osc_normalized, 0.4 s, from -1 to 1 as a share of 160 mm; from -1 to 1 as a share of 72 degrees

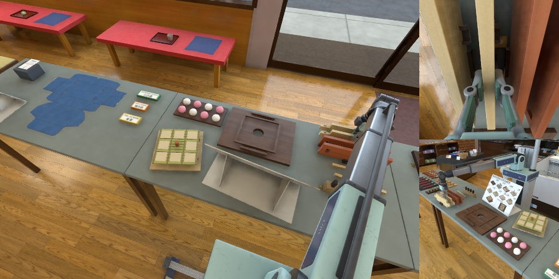R 869 -288 71, 0 0 -100, -100 -1 0, 15. Base. Camera 25 195 886, 57 20 -79, 33 -94 0

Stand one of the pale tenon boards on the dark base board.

[0.010, 0.137, 0.173, 0.000, 0.000, 0.000, 1.00, 0.000, 0.000, 0.000]
